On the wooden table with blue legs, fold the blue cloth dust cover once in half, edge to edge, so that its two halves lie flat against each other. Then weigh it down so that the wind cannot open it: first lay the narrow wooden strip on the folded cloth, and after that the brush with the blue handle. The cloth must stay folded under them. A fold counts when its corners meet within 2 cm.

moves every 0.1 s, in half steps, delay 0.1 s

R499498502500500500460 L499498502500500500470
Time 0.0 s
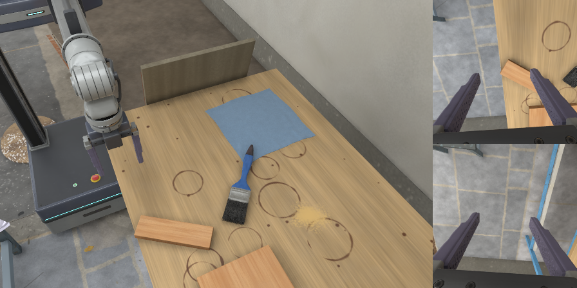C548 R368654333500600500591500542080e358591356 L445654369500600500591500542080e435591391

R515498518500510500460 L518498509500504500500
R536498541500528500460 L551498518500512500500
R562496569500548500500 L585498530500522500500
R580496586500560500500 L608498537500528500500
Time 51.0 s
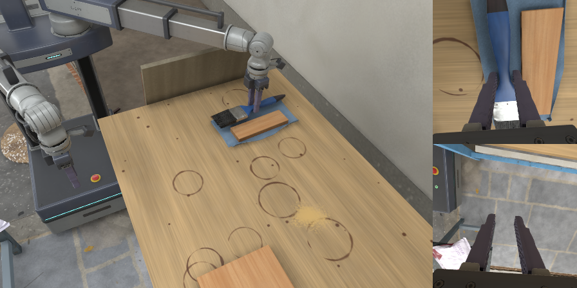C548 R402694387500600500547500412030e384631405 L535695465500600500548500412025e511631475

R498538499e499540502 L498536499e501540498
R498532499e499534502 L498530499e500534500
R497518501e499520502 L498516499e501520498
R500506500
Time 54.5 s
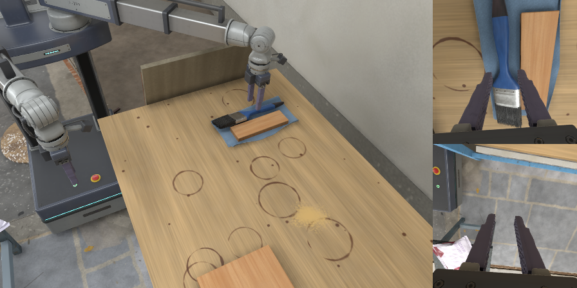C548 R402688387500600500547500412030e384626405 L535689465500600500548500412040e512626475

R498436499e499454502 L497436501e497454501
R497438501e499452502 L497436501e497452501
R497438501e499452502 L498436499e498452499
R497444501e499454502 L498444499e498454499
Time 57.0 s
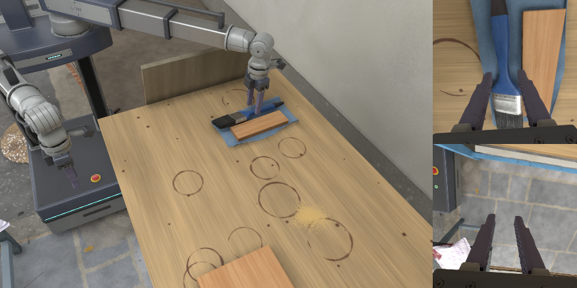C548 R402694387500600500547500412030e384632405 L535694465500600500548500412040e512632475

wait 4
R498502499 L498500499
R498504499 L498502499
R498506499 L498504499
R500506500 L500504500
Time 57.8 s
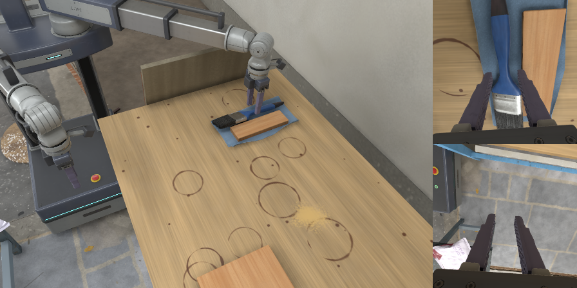C548 R402695387500600500547500412030e384632405 L535695465500600500548500412040e512632475

R500506500 L500504500
R497506501 L498506499
R497508501 L497506501
R498508499 L497508501
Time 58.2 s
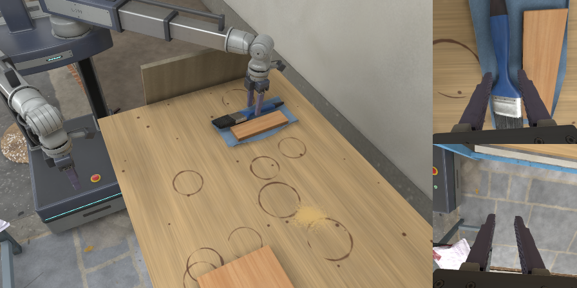C548 R402696387500600500547500412030e384634405 L535696465500600500548500412040e512634475

R498508499 L497508501
R498508499 L498506499
R497508501 L498506499
R498506499 L498506499
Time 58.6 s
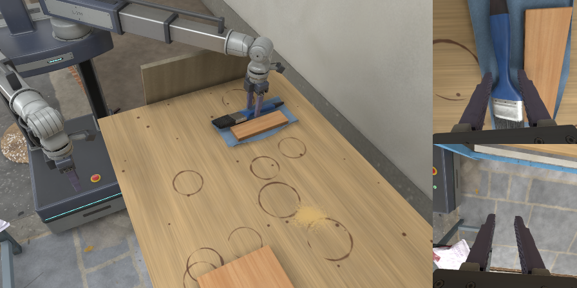C548 R402698387500600500547500412030e384636405 L535699465500600500548500412040e512636475

R500496500e500498500 L498496499e500498500
hold
hold
hold
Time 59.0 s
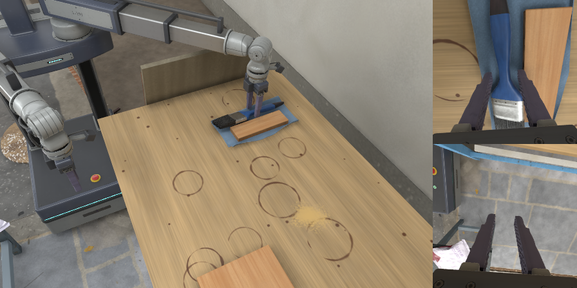C548 R402698387500600500547500412030e384636405 L535699465500600499548499412040e511636475

R498498499
L500498500500500500495
hold
hold
hold
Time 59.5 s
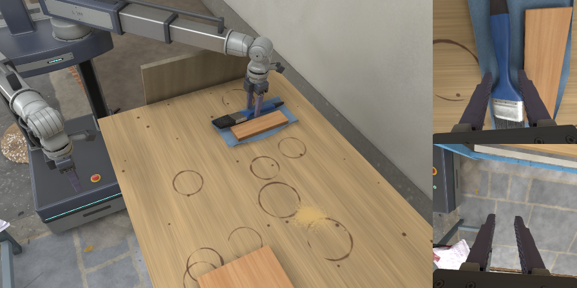C548 R402698387500600500547500412030e384636405 L535699465500600500548500412040e511636475

L498498499
hold
hold
hold
hold
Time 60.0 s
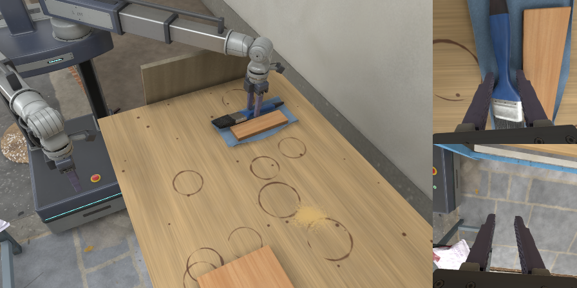C548 R402698387500600500547500412030e384636405 L535699465500600500548500412035e511636475

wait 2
R498500499 L498500499
R498502499 L498502499
R498506499 L498504499
R497506501 L498504499
R497506501 L500504500
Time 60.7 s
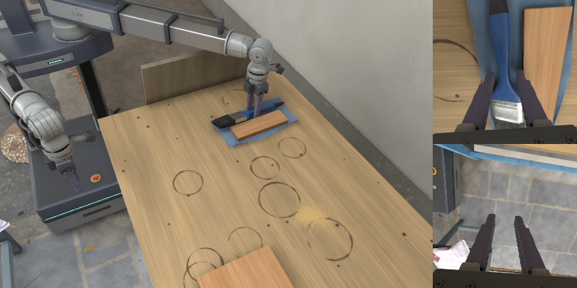C548 R402699387500600500547500412030e384636405 L535700465500600500548500412035e511636475

L500502500
R500502500
L497498501
hold
hold
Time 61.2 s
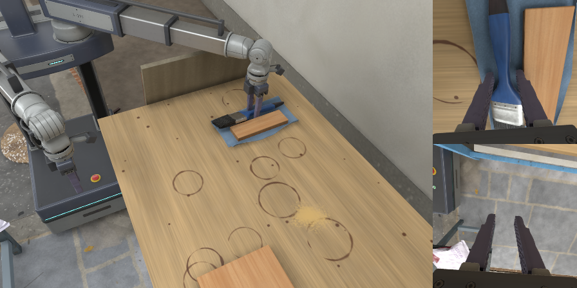C548 R402700387500600500547500412030e384638405 L535700465500600500548500412035e511638475

L498496499
hold
L498496499500500500465
hold
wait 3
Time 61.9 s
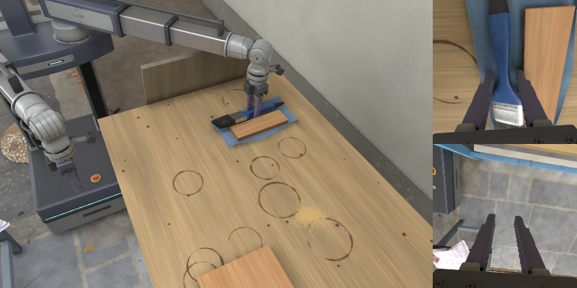C548 R402700387500600500547500412030e384638405 L535701465500600500548500412035e511638475

hold
hold
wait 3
R498494499 L498494499
R498486499e500488500 L498486499e501488498
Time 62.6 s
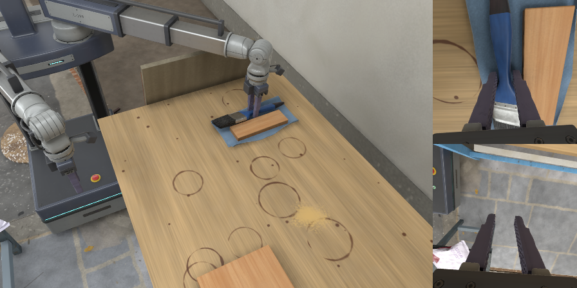C548 R402700387500600500547500412030e384638405 L535701465500600500548500412025e511638475

R498482499e500484500 L498480499e501484498
R497484501e500486500 L497482501e501486498
hold
hold
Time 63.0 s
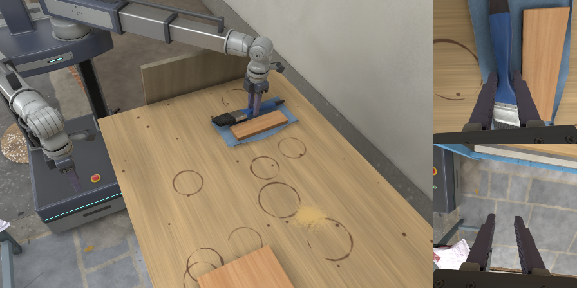C548 R402698387500600500547500412030e384635405 L535698465500600500548500412025e511635475

L500498500
hold
hold
L492496510500502500500
L489496517500504500500
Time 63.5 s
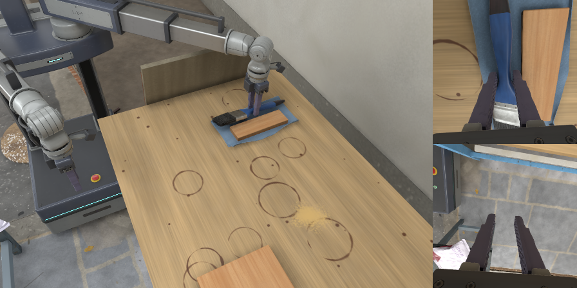C548 R402698387500600500547500412030e384635405 L535698465500600500548500412025e512635475

L491496514
hold
hold
hold
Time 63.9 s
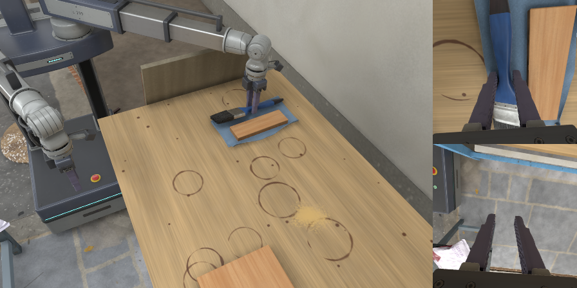C548 R402698387500600500547500412030e384635405 L534698467500600500546500411025e510635477

R498500499 L497498501
R498502499 L497500501
R498504499 L497502501
R498504499 L498502499
R498506499 L498504499
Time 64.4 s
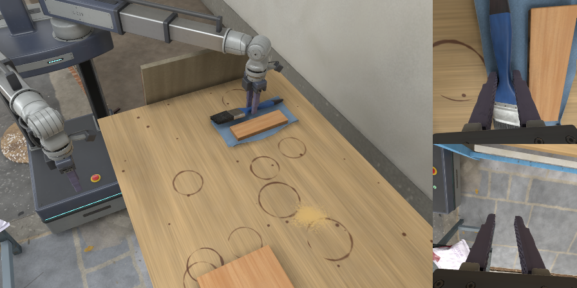C548 R402699387500600500547500412030e384636405 L533699467500600500546500411025e510636477

R497506501 L498506499
R497508501 L498506499
R500506500 L499506502
R500506500 L499504502
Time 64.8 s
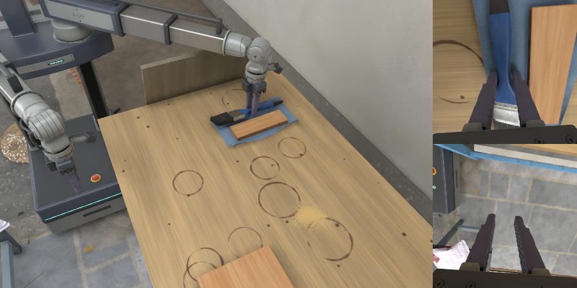C548 R402700387500600500547500412030e384637405 L534701467500600500546500411025e510637477

R498498499 L498496499
hold
hold
hold
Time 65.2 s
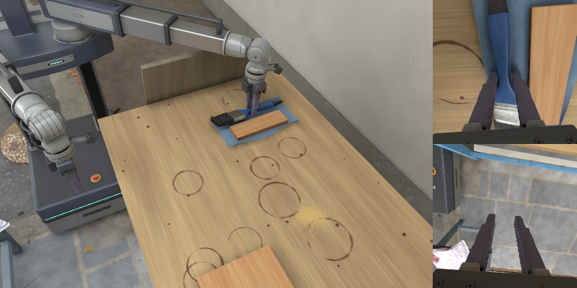C548 R402701387500600500547500412030e384638405 L534701467500600500546500411025e510638477

hold
L497496501500500500514
hold
hold
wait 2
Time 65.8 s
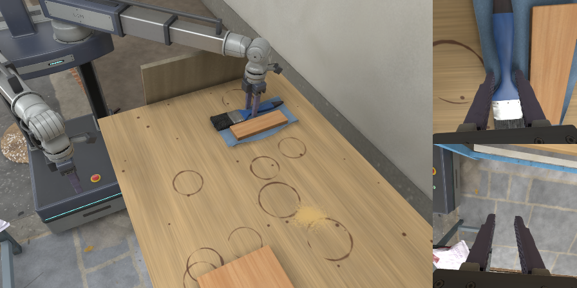C548 R402701387500600500547500412030e384638405 L533701467500600500546500411037e510638477

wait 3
R497496501 L500496500
R497488501e500490500 L500486500e500490500
R498474499e500476500 L498472499e500476500
R500458500e500462500 L498456499e500462500
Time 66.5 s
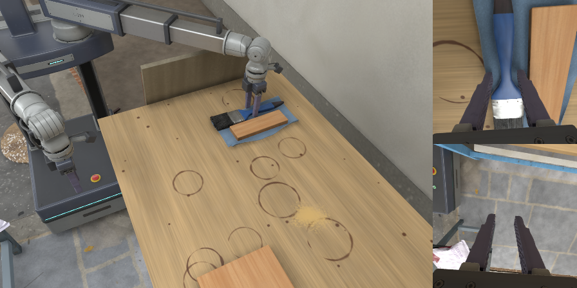C548 R401699387500600500547500412030e384637405 L534699467500600500546500411039e510637477

R498446499e500454500 L498444499e500454500
R497436501e500452500 L498434499e500452500
R497438501e500452500 L498436499e500452500
R498438499e500454500 L498436499e500454500
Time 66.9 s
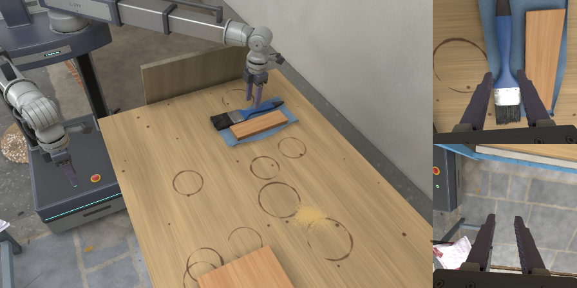C548 R401690387500600500547500412030e384628405 L534690467500600500546500411039e510628477

R500438500e500454500 L497436501e500454500
R498438499e500454500 L497438501e500454500
R497438501e500452500 L497436501e500452500
R498438499e500452500 L498436499e500452500
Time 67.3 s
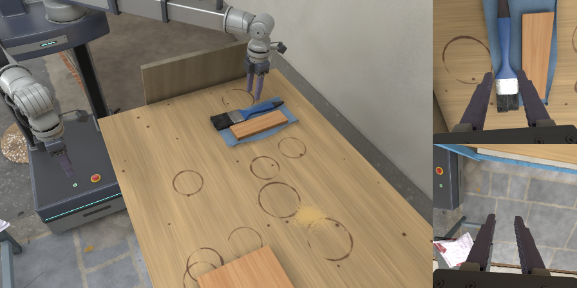C548 R402680387500600500547500412030e384618405 L533680467500600500546500411039e510618477

R498444499e500452500 L498442499e500452500
R498456499e500458500 L498456499e500458500
L498474499
hold
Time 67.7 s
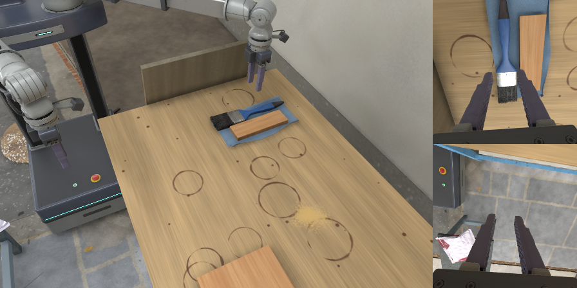C548 R402671387500600500547500412030e384609405 L533671467500600500546500411039e510609477

hold
hold
hold
hold
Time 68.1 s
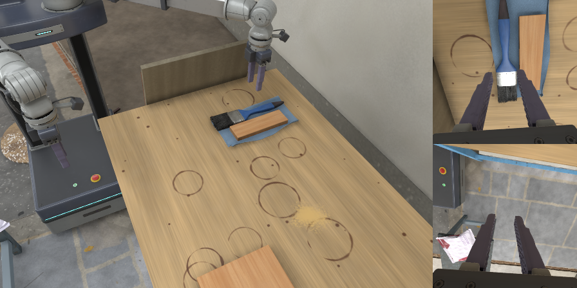C548 R402671387500600500547500412030e384608405 L533671467500600500546500411039e510608477

hold
hold
hold
hold
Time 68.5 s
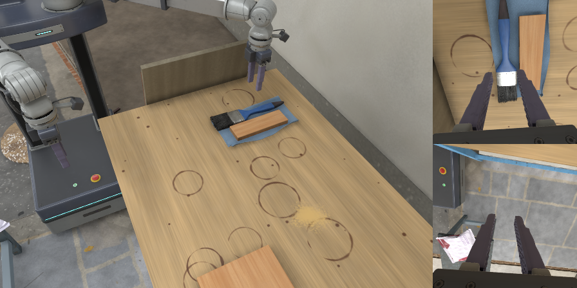C548 R402671387500600500547500412030e384608405 L533671467500600500546500411039e510608477

hold
hold
hold
hold
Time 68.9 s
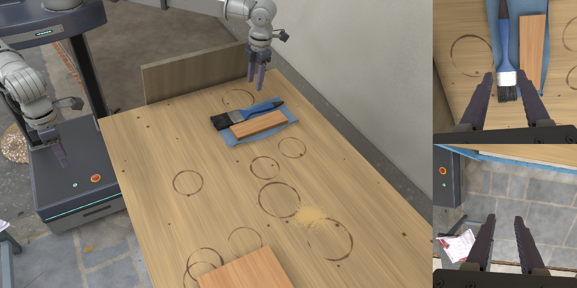C548 R402671387500600500547500412030e384608405 L533671467500600500546500411039e510608477

done
